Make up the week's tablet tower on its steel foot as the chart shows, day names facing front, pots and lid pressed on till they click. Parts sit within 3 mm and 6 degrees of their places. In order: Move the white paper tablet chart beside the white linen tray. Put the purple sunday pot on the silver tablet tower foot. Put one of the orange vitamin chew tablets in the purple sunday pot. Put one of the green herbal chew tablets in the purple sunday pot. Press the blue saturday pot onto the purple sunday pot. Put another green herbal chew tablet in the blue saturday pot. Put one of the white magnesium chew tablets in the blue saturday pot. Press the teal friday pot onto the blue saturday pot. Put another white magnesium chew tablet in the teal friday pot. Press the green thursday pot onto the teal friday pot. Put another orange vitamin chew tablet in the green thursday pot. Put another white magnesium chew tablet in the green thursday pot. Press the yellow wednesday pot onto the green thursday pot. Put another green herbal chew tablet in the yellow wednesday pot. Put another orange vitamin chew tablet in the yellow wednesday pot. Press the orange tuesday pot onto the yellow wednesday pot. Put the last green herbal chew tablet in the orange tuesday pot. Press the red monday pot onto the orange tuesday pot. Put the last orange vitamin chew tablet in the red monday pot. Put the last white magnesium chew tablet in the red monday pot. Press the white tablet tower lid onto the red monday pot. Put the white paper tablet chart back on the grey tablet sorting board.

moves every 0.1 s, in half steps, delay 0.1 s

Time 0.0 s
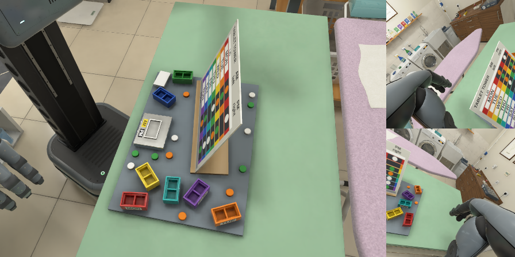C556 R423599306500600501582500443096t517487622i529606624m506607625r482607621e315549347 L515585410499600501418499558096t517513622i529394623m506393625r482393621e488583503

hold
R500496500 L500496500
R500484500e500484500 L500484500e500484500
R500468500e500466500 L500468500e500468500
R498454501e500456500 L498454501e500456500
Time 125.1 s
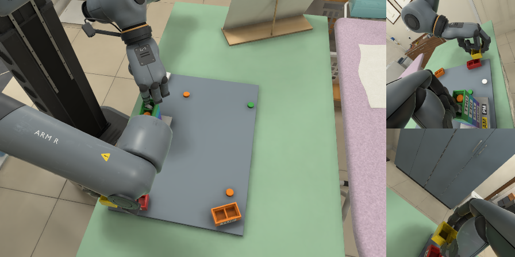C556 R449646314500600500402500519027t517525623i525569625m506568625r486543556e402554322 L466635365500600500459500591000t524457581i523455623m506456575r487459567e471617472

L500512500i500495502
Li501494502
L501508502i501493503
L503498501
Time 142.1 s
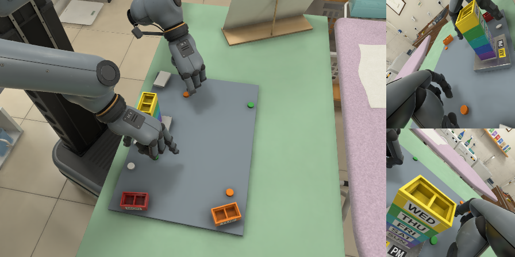C556 R466652342497600491596500471070t517487622i529604624m506544576r487540567e389542319 L488656394508600505453500588015t517476607i526432609m506456575r487459567e468616504

R500502500t500516501i499489501
R501504502t500517495i499490500
Rt500514489i499492499
R501502502t500513486i499492493
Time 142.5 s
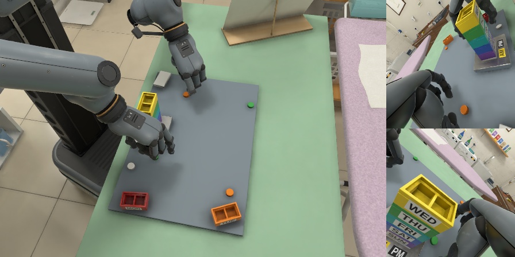C556 R466652342497600491596500471046t517506620i528592625m506544575r487540567e389543319 L488656394508600505453500588015t517476607i526432609m506456575r487459567e468616504

Rt500511490i499489487
R501504502t500510494i499489485
Rt500509498i499490490
R500504500t500505499i499490496
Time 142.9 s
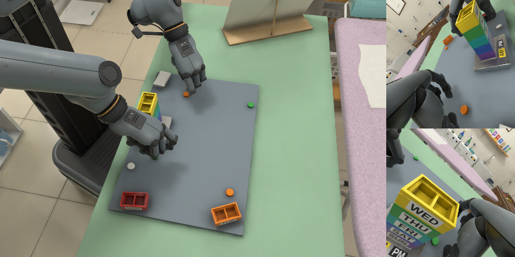C556 R467653343497600491596500471024t517520608i527577611m506544575r487540567e390543319 L488656394508600505453500588015t517476607i526432609m506456575r487459567e468616504

R501504502t501501500i500497499
R499510503t501505499i500498499m500500499r500500499
R500522500t500497500i500498500m500500499r500501500
R500536500t499500500i500498500m500499500r500500501
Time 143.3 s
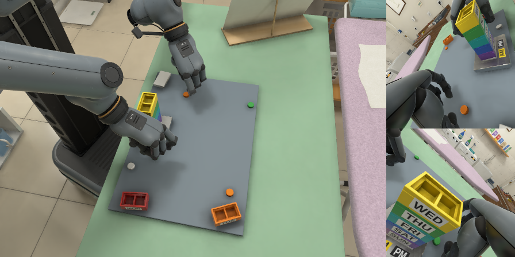C556 R467655343497600491596500471016t518525607i526571608m506544575r487540566e390544319 L488656394508600505453500588015t517476607i526432609m506456575r487459567e468616504

R500546500t500505498i499491497m500500499r500500499
R500546500t500499500i500499500m500500501r500499500
R500534500t501502500i500498500m500501500
R498522501t500498501i500503502m500500501r500500501
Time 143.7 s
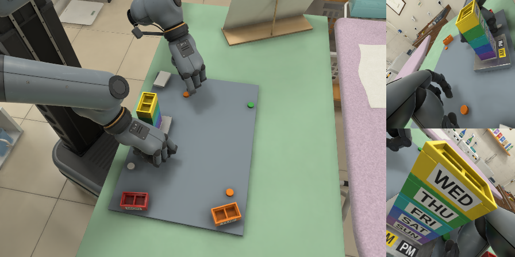C556 R467664343497600491596500471013t517525607i526566608m506544575r487540566e393550319 L488656394508600505453500588015t517476607i526432609m506456575r487459567e468616504

R500516500
R500510500
R500504500
hold
hold
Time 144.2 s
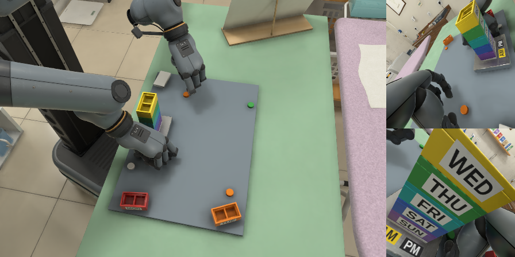C556 R467667343498600491596500471014t518525607i526567608m506544575r487540567e394553319 L488656394508600505453500588015t517476607i526432609m506456575r487459567e468616504

R499488498506500499500
R499470498512500497500t499499501
R499448498514500496500t500500501e472456496
R497436499512498497500e475448501
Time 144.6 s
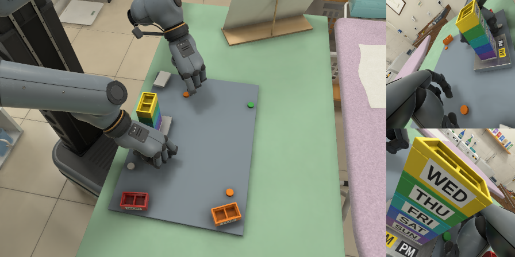C556 R467662343499600496596500471015t517524608i526568609m506544575r487540567e392551318 L489656394508600505453500588015t517476607i526432609m506456575r487459567e468616504

R500444500
R500462500
R500482500
hold
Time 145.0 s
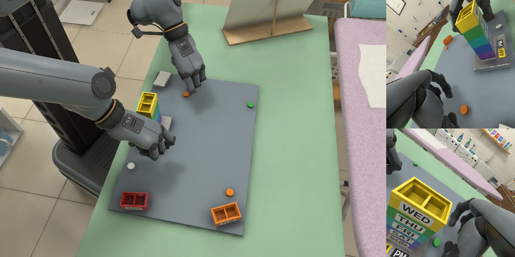C556 R467652343500600500596500472015t517525608i526568609m506544575r487540567e387542319 L488656394508600505453500588015t517476607i526432609m506456575r487459567e468616504

hold
hold
R500516500496500500500
R501536502492502502500
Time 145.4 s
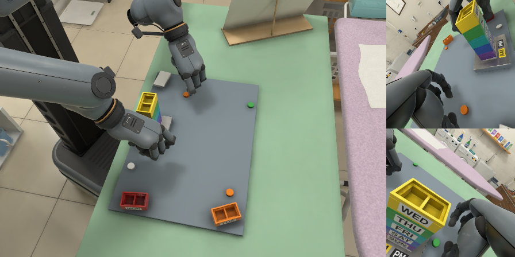C556 R467652342500600500596500472015t517525608i526568609m506544575r487540567e387541319 L488656394508600505453500588015t517476607i526432609m506456575r487459567e468616504

R501552502490500503500
R500556500490500503500
R500544500491500501500
R498530501494500501500
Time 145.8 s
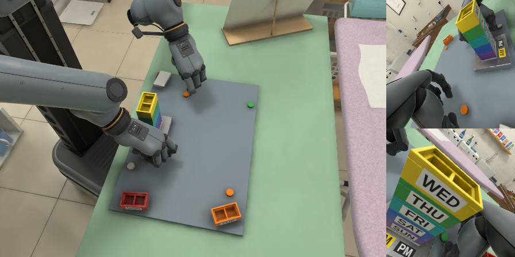C556 R467663343497600493596501472015t517525608i526568609m506544575r487540567e393549319 L489656394508600505453500588015t517476607i526432609m506456575r487459567e468616504

R498520501
R500514500
R500508500
hold
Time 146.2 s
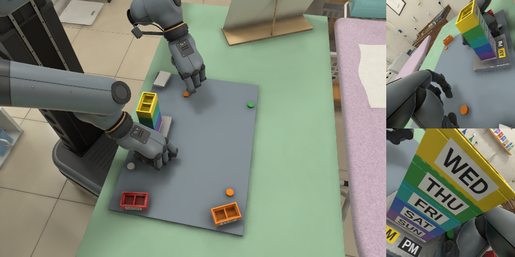C556 R467666342497600491596500472014t517525608i526568608m506544575r487540567e395552319 L488656394508600505453500588015t517476607i526432609m506456575r487459567e468616504

hold
R500490500503500498500
R499472498510500497500
R499450498511500496500
R497438499510500497500
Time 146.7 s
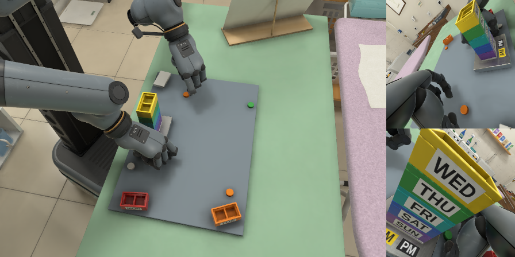C556 R467664342498600495596500472015t517525608i526568609m506544575r487540567e392551319 L489656394508600505453500588015t517476607i526432609m506456575r487459567e468616504

R498446501506500499500
R501462502
R501482502e498480504
hold
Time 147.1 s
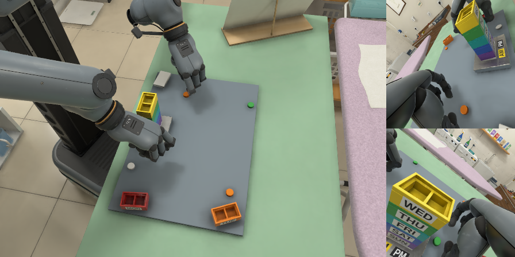C556 R467653343500600499596500472015t517525608i526568609m506544575r487540567e387543318 L488656394508600505453500588015t517476607i526432609m506456575r487459567e468616504

hold
hold
R500516500497500502500
R500534500492500502500
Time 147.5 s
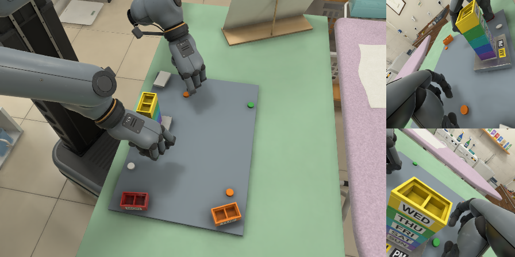C556 R467652343500600499596500472015t517525608i526568609m506544575r487540567e387542319 L488656394508600505453500588015t517476607i526432609m506456575r487459567e468616504

R501550502492500502500
R501556502492500502500
R500544500492500502500
R498530501494500501500
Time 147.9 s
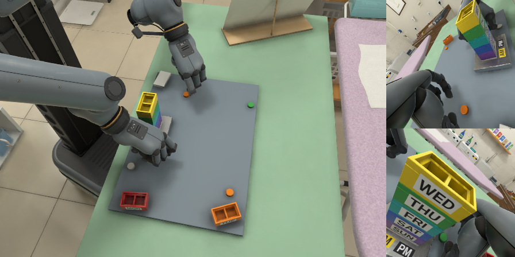C556 R467662342498600494596500472015t517525608i526568609m506544575r487540567e393549319 L489656394508600505453500588015t517476607i526432609m506456575r487459567e468616504

R500520500
R500514500
hold
hold
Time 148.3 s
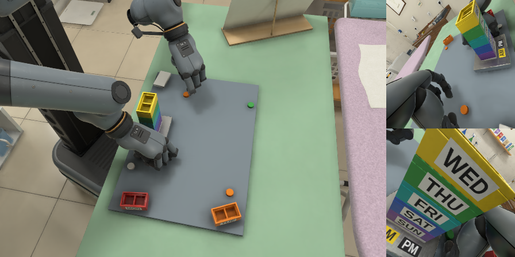C556 R467666342497600491596500472014t517525608i526568609m506544575r487540567e395552319 L488656394508600505453500588015t517476607i526432609m506456575r487459567e468616504

hold
R498492501506500499500
R499474498510500497500
R501450497511500496500
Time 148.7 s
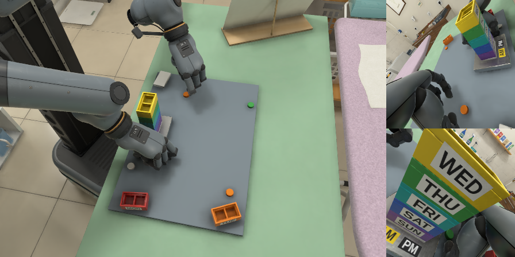C556 R467665343498600494596500472015t517525608i526568609m506544575r487540567e394552319 L488656394508600505453500588015t517476607i526432609m506456575r487459567e468616504

R499436498511500498500
R498444501506500499500
R499462503
R500482500e500482504
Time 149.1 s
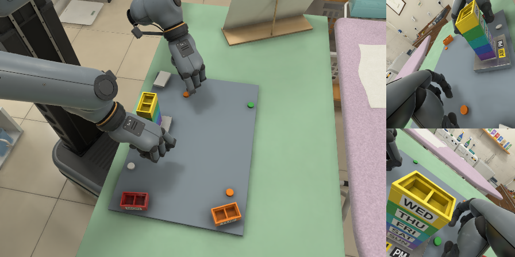C556 R467654342500600499596500472015t517525608i526568609m506544575r487540567e388544318 L488656394508600505453500588015t517476607i526432609m506456575r487459567e468616504

Re504490502
hold
hold
R499516503497500502500
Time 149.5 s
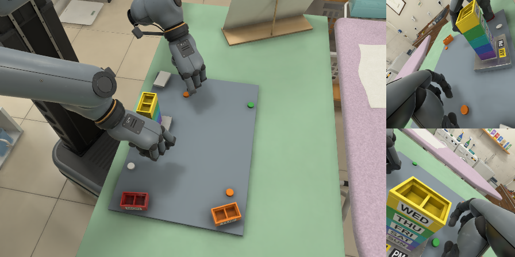C556 R467652342500600500596500472015t517525608i526568609m506544575r487540567e388541319 L489656394508600505453500588015t517476607i526432609m506456575r487459567e468616504

R499536503492500502500
R501550502490500503500
R501556502490500503500
R501544502492500502500
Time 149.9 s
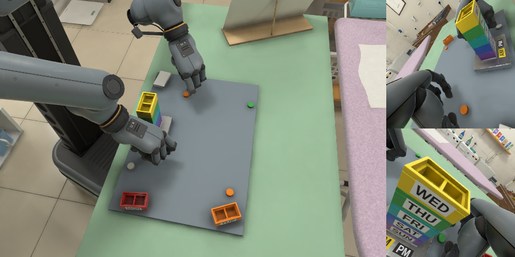C556 R467661342498600494596501472015t517525608i526568609m506544575r487540567e391546319 L488656394508600505453500588015t517476607i526432609m506456575r487459567e468616504

R499530503496500500500
R498520501497500499500
R500514500
hold
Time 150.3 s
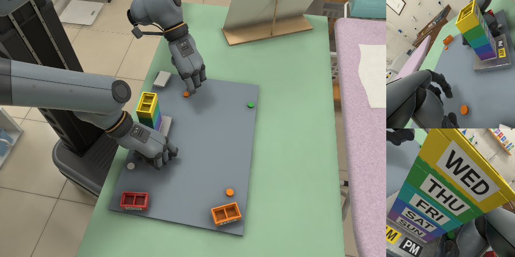C556 R467666343497600491596500472014t517525608i526568609m506544575r487540567e395552319 L488656394508600505453500588015t517476607i526432609m506456575r487459567e468616504

R499508498
hold
hold
R497492499504500500500
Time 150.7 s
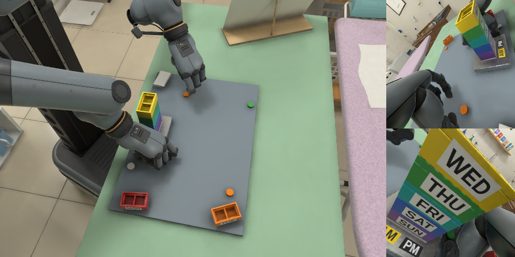C556 R467666343498600491596500472014t517525607i526568608m506544575r487540567e395552319 L488656395508600505453500588015t517476607i526432609m506456575r487459567e468616504

R499474498511500498500
R501450497511500496500
R499438498510500497500
R498446501506500499500
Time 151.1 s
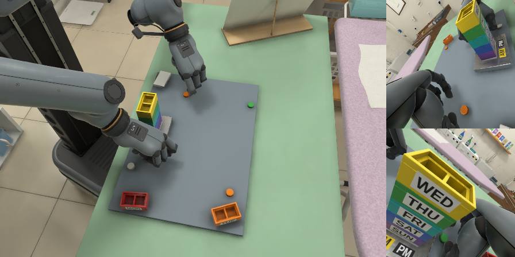C556 R467659342499600498596500472015t517525608i526568609m506544575r487540567e391548319 L489656394508600505453500588015t517476607i526432609m506456575r487459567e468616504

R499462503
R500482500
hold
hold
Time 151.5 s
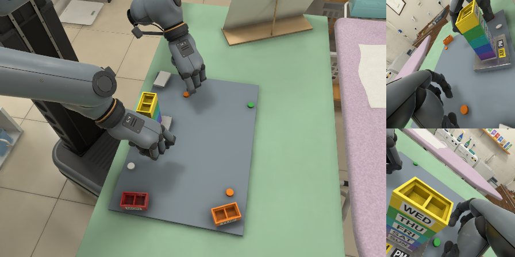C556 R467653343500600500596500472015t517525608i526568609m506544575r487540567e387542318 L488656394508600505453500588015t517476607i526432609m506456575r487459567e468616504

hold
R500516500496500500500e516506504
R500534500492500502500e525520504
R503548501490500503500e530534503
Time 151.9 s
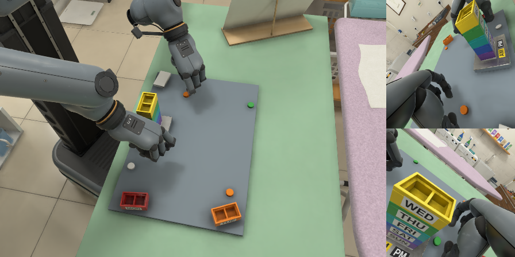C556 R467655343499600497596500472015t517525608i526568609m506544575r487540567e389543319 L488656394508600505453500588015t517476607i526432609m506456575r487459567e468616504

R503554501492500502500
R500544500494500501500
R498528501496500500500
R498518501496500500500
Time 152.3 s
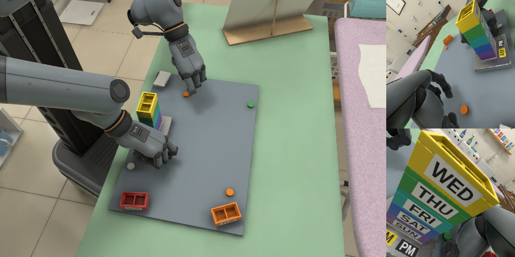C556 R467665342497600492596500472015t517525608i526568609m506544575r487540567e394550319 L489656394508600505453500588015t517476607i526432609m506456575r487459567e468616504

R498514501
R500508500
hold
hold
R499492498506500499500
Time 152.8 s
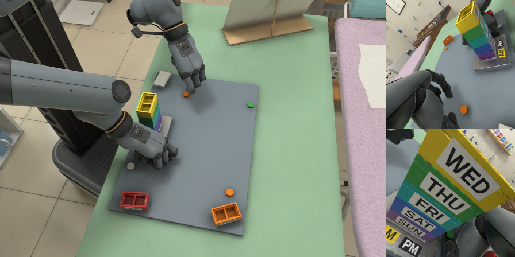C556 R467666342498600491596500472015t517525607i526568608m506544575r487540567e395552320 L488656395508600505453500588015t517476607i526432609m506456575r487459567e468616504

R499474498512500497500
R499450498511500496500
R497436499510500497500
R498444501506500499500
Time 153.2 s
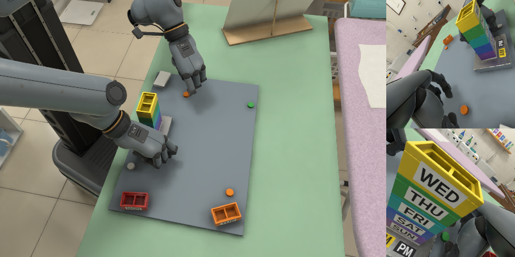C556 R467661342499600497596500472015t517525608i526568609m506544575r487540567e391548319 L489656394508600505453500588015t517476607i526432609m506456575r487459567e468616504

R500464500
R502484499
hold
hold
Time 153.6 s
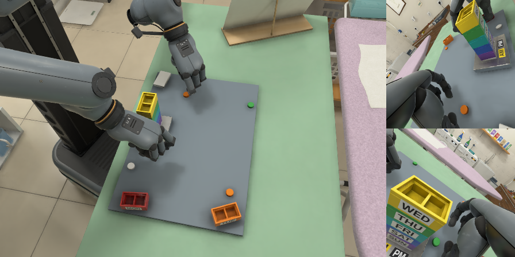C556 R467653342500600500596500472015t517525608i526568609m506544575r487540567e388542319 L488656394508600505453500588015t517476607i526432609m506456575r487459567e468616504

hold
R499516503496500500500
R499534503492500502500
R499550503492500502500
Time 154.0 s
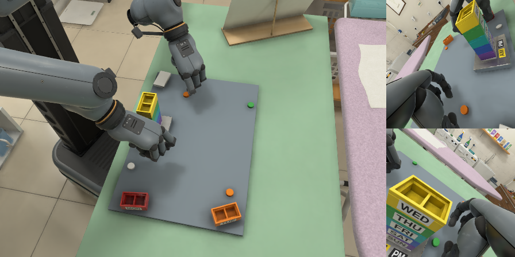C556 R467654342500600499596500472015t517525608i526568609m506544575r487540567e388543319 L488656394508600505453500588015t517476607i526432609m506456575r487459567e468616504

R501554502492500502500e534536506
R500544500492500502500
R498530501494500501500
R498518501
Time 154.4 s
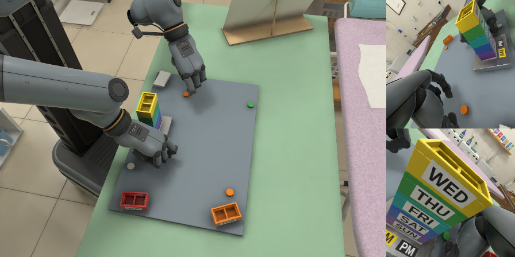C556 R467664343497600493596500472015t517525608i526568609m506544575r487540567e394550320 L488656394508600505453500588015t517476607i526432609m506456575r487459567e468616504

R500512500
R500508500
hold
hold
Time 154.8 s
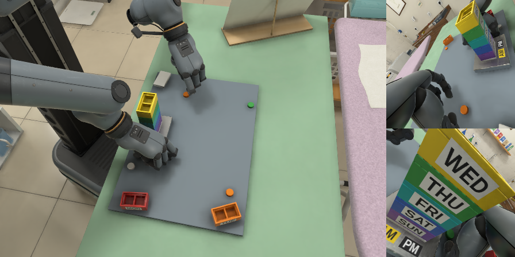C556 R467666343498600491596500472014t517525607i526568608m506544575r487540567e395552320 L488656395509600505453500588015t517476607i526432609m506456575r487459567e468616504

R499492498504500500500
R499474498510500497500
R500450500511500496500
R497438499511500498500
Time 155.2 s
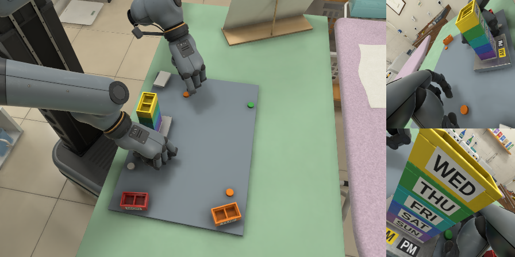C556 R467664342499600495596500472015t517525608i526568609m506544575r487540567e393550319 L489656394508600505453500588015t517476607i526432609m506456575r487459567e468616504

R500444500
R500462500
R500482500
hold
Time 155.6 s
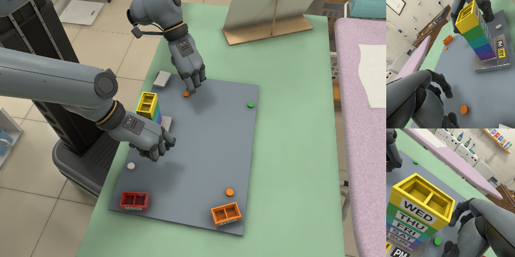C556 R467653343500600499596500472015t517525608i526568609m506544575r487540567e388542319 L488656394508600505453500588015t517476607i526432609m506456575r487459567e468616504

hold
hold
R501516502496500500500
R501536502491500501500
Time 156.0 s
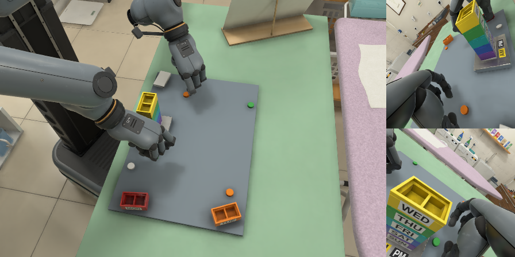C556 R467653342499600500596501472015t517525608i526568609m506544575r487540567e388541319 L488656394508600505453500588015t517476607i526432609m506456575r487459567e468616504

R501550502492500502500
R503554501492500502500
R502544499492500502500
R500530500
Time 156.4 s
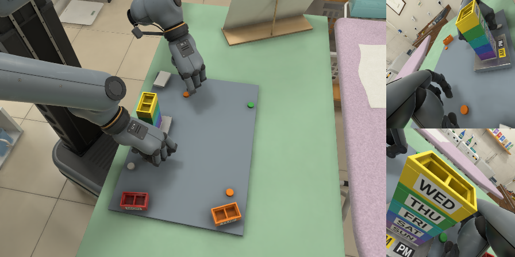C556 R467662342498600494596500472015t517525608i526568609m506544575r487540567e393548319 L488656394508600505453500588015t517476607i526432609m506456575r487459567e468616504

R498520501497500499500
R498514501
R498510501
hold
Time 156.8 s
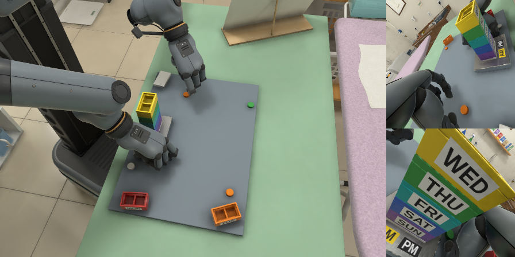C556 R467666342498600491596500472014t517525608i526568609m506544575r487540567e395552319 L488656394508600505453500588015t517476607i526432609m506456575r487459567e468616504

hold
R498492501504500500500
R499474498511500498500e485474497
R501452497512500497500e477458497
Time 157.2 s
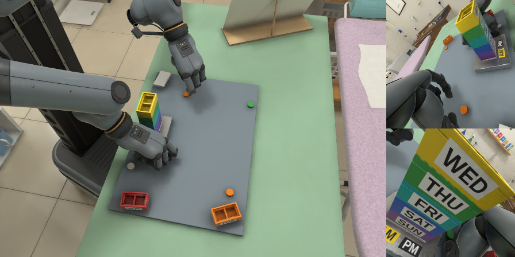C556 R467666343498600493596500472015t517525608i526568609m506544575r487540567e394552319 L488656394508600505453500588015t517476607i526432609m506456575r487459567e468616504

R499438498510500497500e474452499
R498444501e480460502
R498462501e485472502
R500482500
